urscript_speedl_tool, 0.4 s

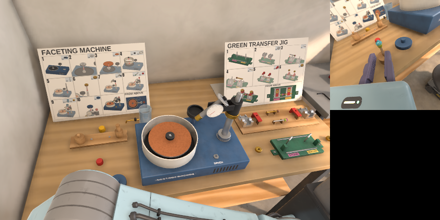R -220 631 254, 32 13 94, 94 2 -33, 21. Base. Camera 690, 3 71 70, 100 -4 0

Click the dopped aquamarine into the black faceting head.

speedl(in_tool([-0.011, -0.004, 0.044, 0.00, 0.02, -0.02]), a=5)
rq_move(182)
set_base([0.000, 0.000, 0.000])
